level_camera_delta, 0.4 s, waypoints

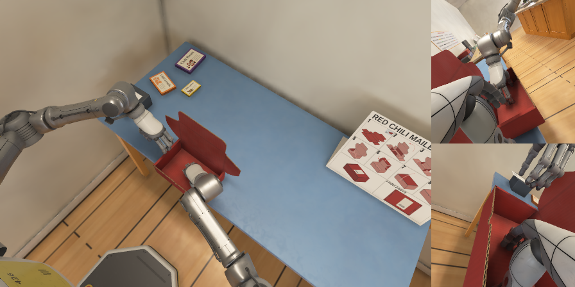R -56 1008 327, 3 100 -2, -50 3 86, 74, tips 11 6 134, 25 95 135, 7 97 135, -11 97 131. L -199 886 441, 6 100 -8, -84 9 54, 68, tips 12 -10 134, 25 -95 135, 7 -94 135, -11 -93 131. Base. Camera 1828, 3 89 45, 100 -3 0

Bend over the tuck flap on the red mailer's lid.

R499512497495499499507t500500500i500503500m501510502r500500500 L487431520477480485517t498510500i500493500m500492500r500491500 B500500500
